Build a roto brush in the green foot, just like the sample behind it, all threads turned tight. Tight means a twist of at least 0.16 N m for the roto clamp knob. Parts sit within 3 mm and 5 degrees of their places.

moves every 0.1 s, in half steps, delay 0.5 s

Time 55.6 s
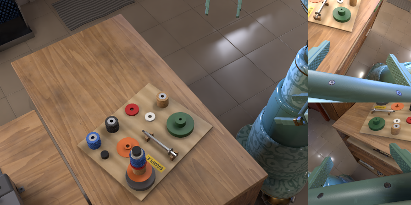C553 R558760546484552416402502520110e631705613 L599766435438563547563505578110e698709432

hold
B500498502
B502493506
B504486513
B506479520
B507472526
B509466531
B510462536
B512457541
B514452545
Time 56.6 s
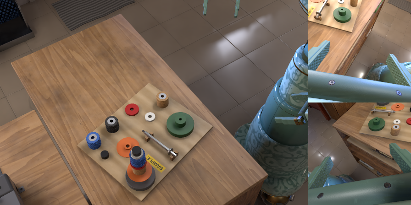C553 R554759546487552416401502517110e624705616 L599766437436563544560505580110e698709438

B515449548
B515448550
B515446551
B516444553
B516446551
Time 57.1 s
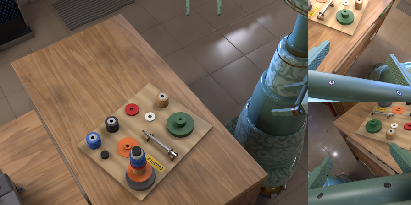C553 R535759548499552415400502503110e595705627 L596766446430563535548505588110e693709461

B516446550
B515448548
B514451547
B512456542
B511460538
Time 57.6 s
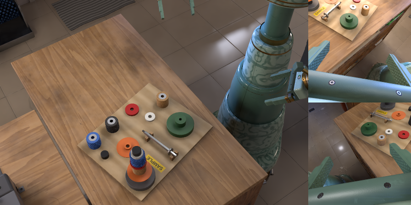C553 R509760546515552416401502483110e553705634 L589766458425563521530505595110e682709490

B510465533
B508471527
B506477521
B504484515
R504498500 B502491509
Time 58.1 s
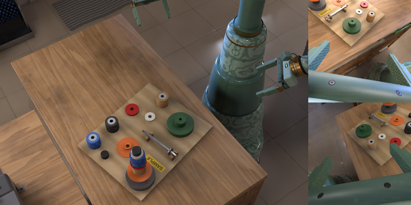C553 R488760540529552420406502467110e517705634 L581766466423563508514505599110e667709514

hold
hold
hold
hold
hold
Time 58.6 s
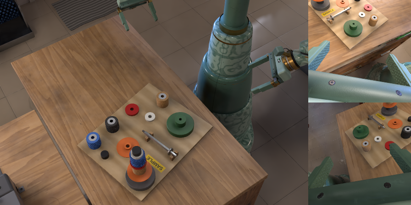C553 R479760536535552422408502460110e501705632 L577766469422563502506505600110e660709523

hold
hold
hold
R504492487495492506460 L508500515
R506482469489484515460 L518500533
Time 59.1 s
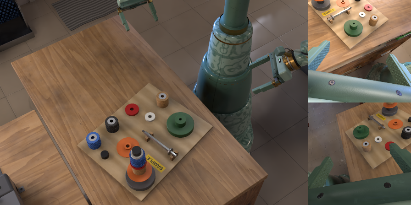C553 R479760536535552422408502460110e501705632 L577766469422563502506505600110e660709523

R509472453483474523460 L525500545
R510464441476466531482 L530500550
R514462434475462534500 L524500542
R514460429472460535500 L518500533
R514460429471458537500 L509500518
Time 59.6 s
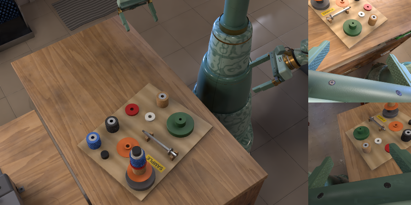C553 R480758532537551422411496455078e500705630 L579766472422563502506504600110e662708526

R513460431470458539500e477512436
R511462434471460537500e479510432
R511462434471460537500
R513462435470458539500
R512464437469460536500
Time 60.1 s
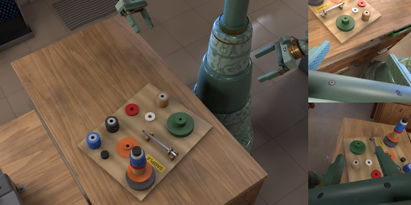C553 R484748515549546426439457433060e493709617 L584766482422563502506505600110e669706534

R511464439469460536500
R510464441470460539500
R510466443470462539500
R512468442471460537500
R511468443473460538500e492480423
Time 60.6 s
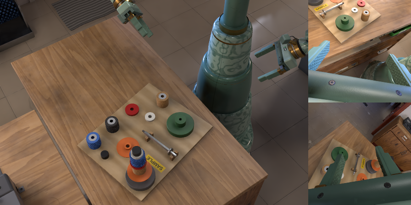C553 R487738497560545434487424436060e487710598 L584766482422563502506505600110e669706534

R510468443470460539500
R510468443470460539500
R508468442473462538500
R507470444473462538500
R507470444472460540500
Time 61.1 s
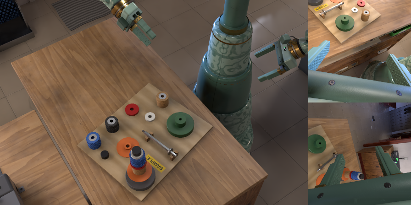C553 R490729481566551445537414464060e483705578 L584766482422563502507505600110e669706534

R506470445474460541500
R507468444476460542500
R507470444476460542500
R505470443476460542500
R505470443478460542500
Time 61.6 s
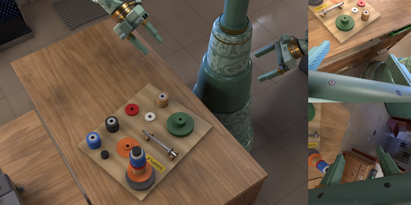C553 R493721465564561454571430507060e482696558 L584766482422563502506505600110e668706534

R504470444478460542500
R503472446480462542500
R503474453483468536500
R501480465487476527500
R500486476491482520500
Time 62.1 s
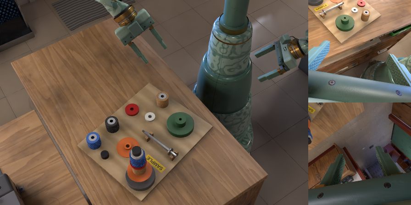C553 R495713449554575462581467549060e484681539 L584766482422563502506505600110e668706534

R499492488
R500496496496498503500
hold
hold
hold
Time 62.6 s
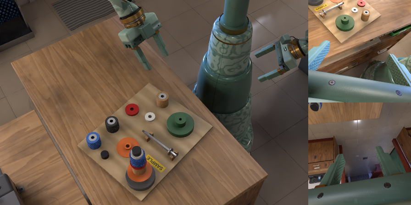C553 R495707438541584464568498573060e489667528 L584766482422563502507505600110e668706534

R502504501 L500502500
R502508501e504510497 L500508500e504506495
R500514500e504518497 L500516500e510512489
R499522502e503526499 L502522501e512516488
R500528500e501530498 L500526500e512522488
R500534500e501536498 L500532500e510528487
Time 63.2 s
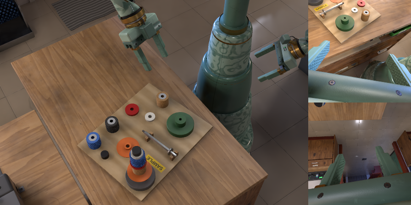C553 R495707437540584463567500574060e490667528 L584766482422563502507505600110e668706534

R500540500e501540498 L499540502e508534488
R502544501e503542499 L499546502e505536489
R501550503e503544499 L500550500e502536490
R499544502e503540499 L502544501e503536493
R500540500e501538498 L502538501e505534494
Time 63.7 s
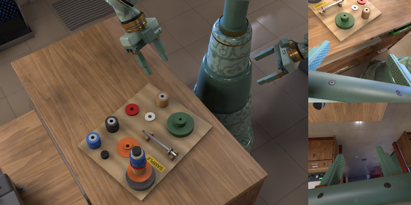C553 R495713437540584463567500574060e490674528 L584772482422563502506505600110e671711531

R502536501e501538498 L499536502e505534494
R501536503e500540500 L500538500e503534493
R499536502e500538500 L502538501e505534494
R500538500e501538498 L500538500e505534494
R500536500e501538498 L500536500e504536495
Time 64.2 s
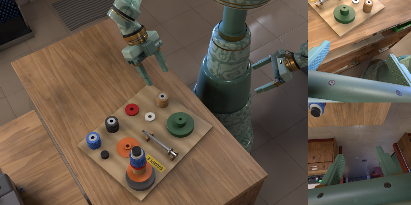C553 R495726437540584463567500574060e491686528 L584784482422563502507505600110e672720528

R502536501e500540500 L500536500e504536495
R500536500e498540499 L499536502e505534494
R499540502e501542498 L499540502e503536493
R499540502e501540498 L502540501e503536495
R502536501e498538499 L502534501e504534495
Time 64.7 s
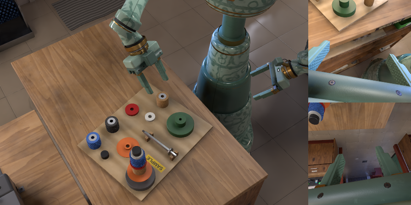C553 R495736437540584463567500574060e491697528 L584795482422563502507505600110e673730527

R500536500e498540499 L500534500e504536495
R500536500e499542497 L499538502e504538495
R502542501e501546498 L499544502e503540495
R502542501e498544499 L502542501e503538495
R499540502e498542499 L503540499e503536495
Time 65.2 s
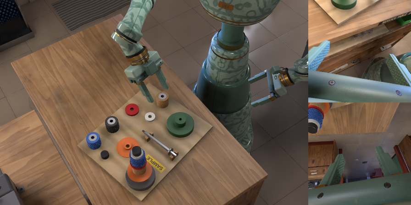C553 R495747437540584463567500574060e491708528 L584805482422563502507505600110e674739525

R499536502e498542499 L500536500e503534495
R500536500e499540497 L500534500e503534495
R500538500e499542497 L499538502e503536495
R500538500e498544499 L499540502e503536495
R500538500e498544499 L500538500e503536495
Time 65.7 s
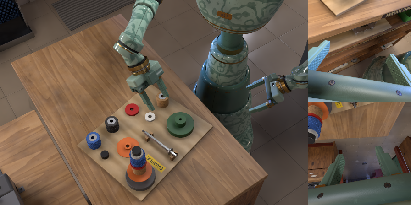C553 R495758437540584463567500574060e491720528 L584816482422563502507505600110e674749524

R499538502e496544498 L500536500e503536495
R501538503e496544498 L500536500e503534493
R501538503e496544498 L500536500e503534493
R500538500501500498500e496544498 L502538501e503536495
R500540500e496546498 L499540502e503538495
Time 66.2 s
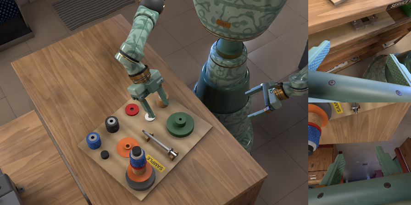C553 R495768437540584463567500574060e490731527 L584827482422563502507505600110e675759522

R500540500e496550498 L499540502e503538493
R499540502e496552500 L500540500e503538493
R499544502e496552500 L502544501e502538492
R500542500e496550498 L500540500e502536492
R500538500e496548498 L500538500e502536492
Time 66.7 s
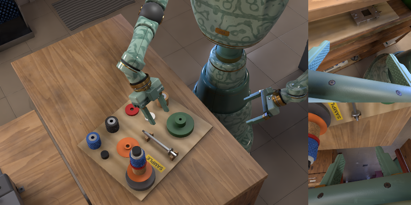C553 R495779437541584463567500574060e489744527 L585837482422563502507505600110e676768521

R500538500e494550499 L500540500e502536492
R500540500e494550499 L500540500e502536490
R502540501e494552499 L500540500e502534490
R502540501e494552499 L501540503e502534490
R500538500e492550498 L501538503e502534490
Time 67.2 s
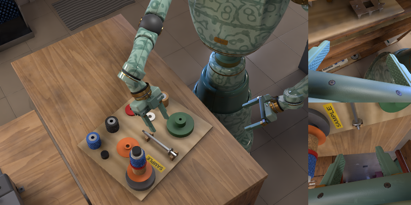C553 R495790437541584463567500574060e488758527 L584848482422563502507505600110e676778519

R499534502e490550498 L500536500e505532489
R499526502e490548498 L500528500e507528486
R500520500e492534498 L500520500e506518487
R500514500e494520499 L500514500e502510490
R501506503499500502500e495510502 L500508500e502504492
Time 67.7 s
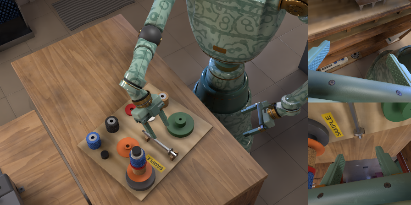C553 R495801437541584463567500574060e486772527 L584859482422563502507505600110e677788516

R501502503 Le501500494
hold
hold
R507518494500500500474
R513536491
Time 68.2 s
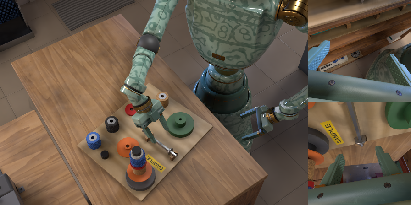C553 R495807437540584463568500574060e484780527 L584866482422563502507505600110e679792513

R519552487
R520558485501500498500
R513556491
R506548496
R500540500
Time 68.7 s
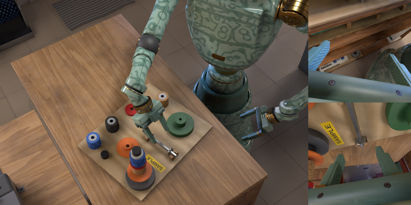C553 R496810437540584463567500574043e486780526 L584866482422563502507505600110e679792513

R500532500
R500518500
hold
hold
hold
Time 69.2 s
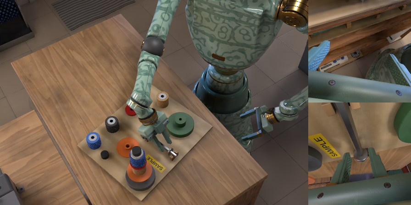C553 R500824434541584464567499574034e490782525 L584866482422563502507505600110e679792513

hold
R502500501500500500466
hold
hold
hold
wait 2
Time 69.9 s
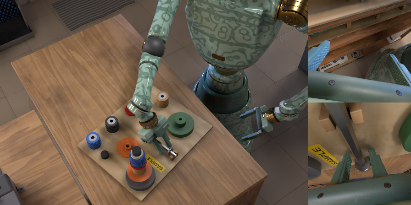C553 R500827434541584463568499574033e490782525 L584866482422563502507505600110e679792513

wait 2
R500496500
R500478500
R501458503501498503500
R505452509505486509500
R509454518512472517500
R516466523515462525500
R517478526518456528500
R516484527517452530500
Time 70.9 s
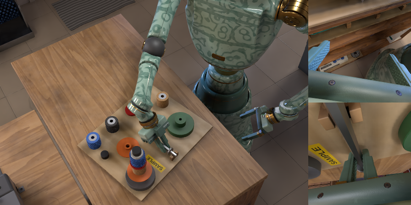C553 R500824434541584464567499574013e489781525 L584866482422563502507505600110e679792513

R516482527513450533500
R514482527510452536500
R513480524508452535500
R514480522505452536500
R513480519502452534500
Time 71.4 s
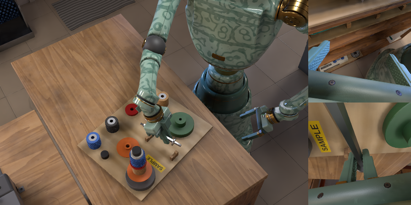C553 R503815439531594485541501591013e493772518 L584866482422563502507505600110e679792513

R514480518497452534500
R515480516494454535500
R515480516491454533500
R514478513490454531500
R514478513487452532500
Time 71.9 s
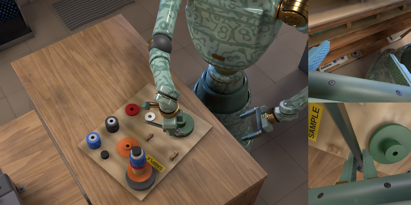C553 R507811445501600499496501600013e498771516 L584866482422563502507505600110e679792513

R517478510484452530500
R519478511481454526500
R520478509479454525500
R522482510475452524500
R524486509473452520500
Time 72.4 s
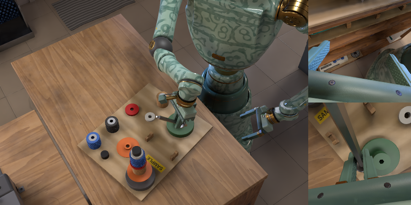C553 R511805449473595484453501588013e496778520 L584866482422563502507505600110e679792513

R528494511471452515500
R530498512469452514500
R528500511470456512500
R526500510471460510500
R522500510479468508500
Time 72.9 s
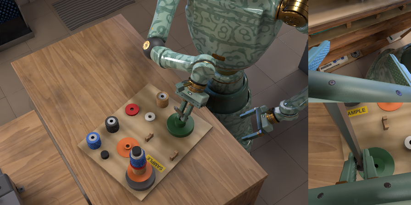C553 R516800452465580451419501559013e486782527 L584866482422563502507505600110e679792513

R514498507487478505500
R507498503492488503500
hold
hold
R481502507500504500500
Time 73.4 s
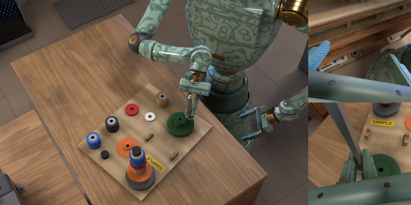C553 R524800455483559421402501521013e472782536 L584866482422563502507505600110e679792513

R460504514500508500500
R449508518498510499500
R451510519500512500500
R470512512500508500500
R489516504
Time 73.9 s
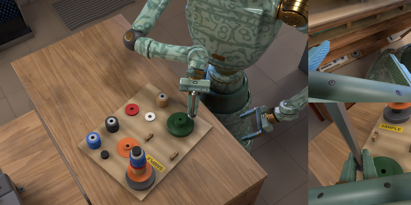C553 R525800456488555417401500514013e469781539 L584866482422563502507505600110e679792513

R497518501
R499518502
R501524503
R501530503
R500528500
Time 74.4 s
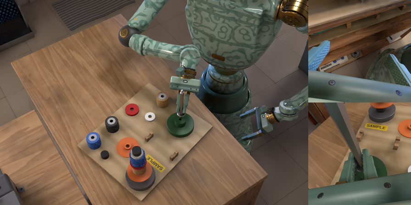C553 R514803460482554418402500522013e465782545 L584866482422563502507505600110e679792513

R500518500
R501508503
hold
hold
hold
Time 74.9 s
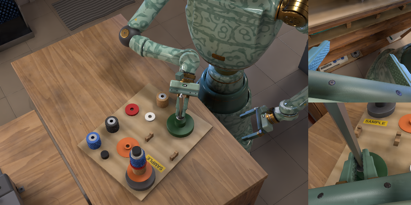C553 R514810460482554418402500522013e465784546 L584866482422563502507505600110e679792513

R500502500502500501537
hold
hold
hold
R503494512
R507486532
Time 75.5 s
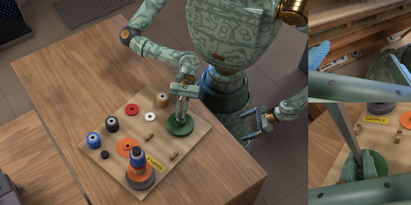C553 R514811460482554418402500522013e466785546 L584866482422563502507505600110e679792513

R496472549501502498500
R474456559
R448446553501504498500
R427440541503504499500
R413450516504504500500
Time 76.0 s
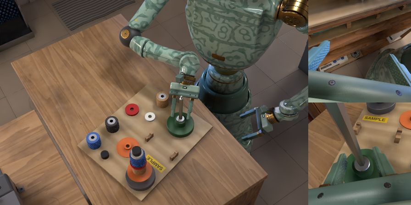C553 R514811462481555418402499522050e465785548 L584866482422563502507505600110e679792513

R401470488504504500500
R398488467503506499500
R400500455503506499500
R407510449503504499500
R409516445503504499500
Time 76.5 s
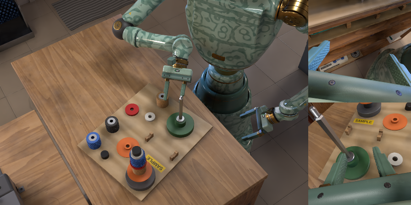C553 R503798474480556419403500524050e453777559 L584866482422563502507505600110e679792513

R418524439503504499500
R432538430503504499500
R454548425502504501500
R473556427504504502500
R488554437503504499500
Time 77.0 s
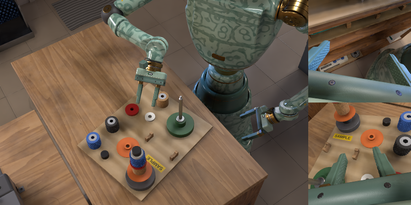C553 R477798463478559422404500528050e447768564 L584866482422563502507505600110e679792513

R497542454
R501526474
R502512490
R503502499
hold
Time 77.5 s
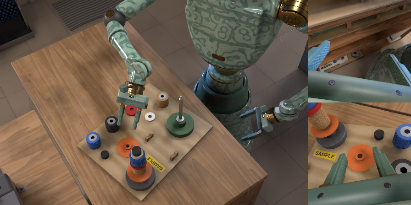C553 R463810444475561425405500532050e453771552 L584866482422563502507505600110e679792513

R502500501502500501500
hold
hold
hold
R501512498
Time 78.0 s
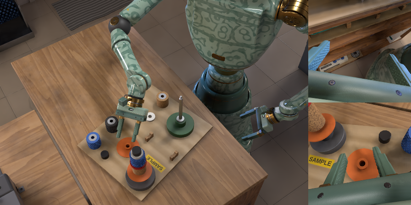C553 R462814439475561425405501533050e456772549 L584866482422563502507505600110e679792513

R502528496
R500542496
R500544496
R502538496
R501530498
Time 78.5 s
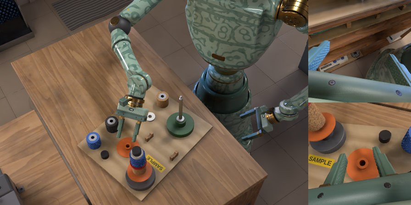C553 R462816439474562426405500533050e456773548 L584866482422563502507505600110e679792513

R500516500
hold
hold
hold
hold
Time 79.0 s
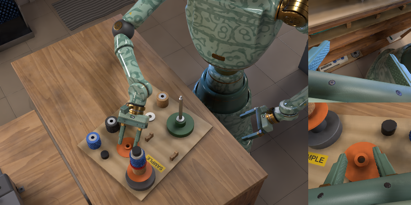C553 R463826437474562426405500533050e459777547 L584866482422563502507505600110e679792513

R501500503500500500460
R501498503500500500460
R500498500500500500460
R501498498500500500475
R500500500
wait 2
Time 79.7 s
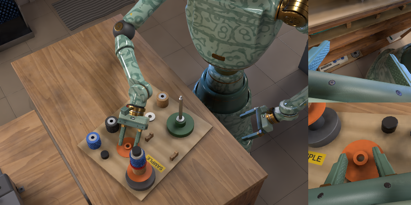C553 R463827438474562426405500533025e460777547 L584866482422563502507505600110e679792513

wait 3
R502486501
R504464502
R514442509500496500500
R530426521498490499500
R546420533500486500500
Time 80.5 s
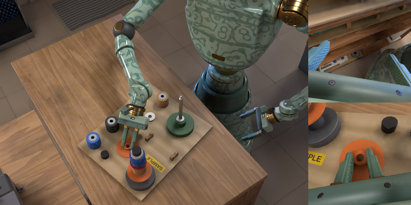C553 R463827438474562426405500533025e460777547 L584866482422563502507505600110e679792513

R556420540500484500500
R563418544500480500500
R563420544500480500500
R562420543501480498500
R563418544501480498500
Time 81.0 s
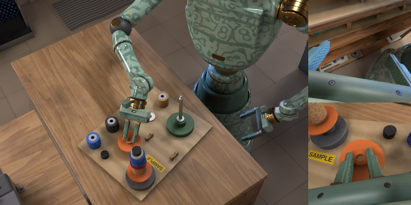C553 R467814441478561424404500528025e454772550 L584866482422563502507505600110e679792513

R563420544500482500500
R559426539502482501500
R551436533502484501500
R537452524500488500500
R522470515501492498500
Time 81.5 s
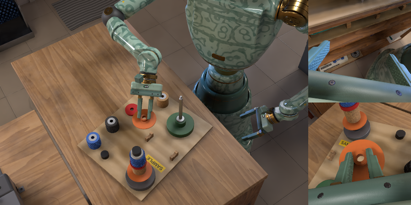C553 R484792453492561421401500511025e448762556 L584866482422563502507505600110e679792513

R510486507
hold
hold
R522500500
R547502500499500502500
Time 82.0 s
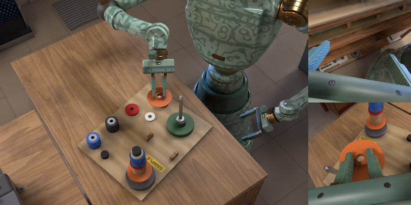C553 R497776462502561421400500497025e446755555 L584866482422563502507505600110e679792513

R563502499
R568502497
R559504497
R543508498
R524514500
